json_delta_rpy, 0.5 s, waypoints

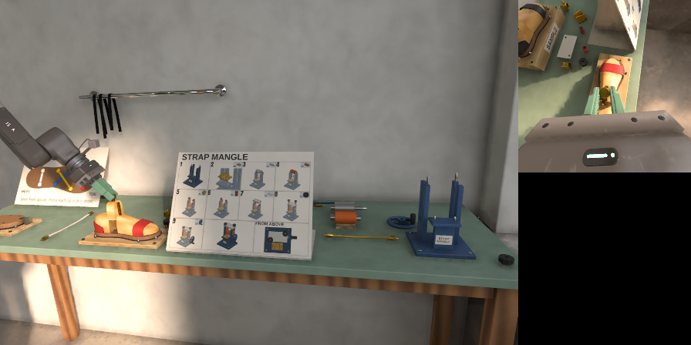R 511 -370 146, 14 -61 -78, -98 -22 0, 19. Base. Camera -409 -1003 458, 95 17 -25, 16 -99 -5

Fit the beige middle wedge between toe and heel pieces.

{"arm": {"position": {"x": 0.0, "y": 0.0, "z": -38.0}, "rotation": {"roll": 0.5, "pitch": 0.4, "yaw": -0.5}, "grip": 0.00}, "base": {"forward": -0.1, "left": 0.4, "turn_left": 0.0}}
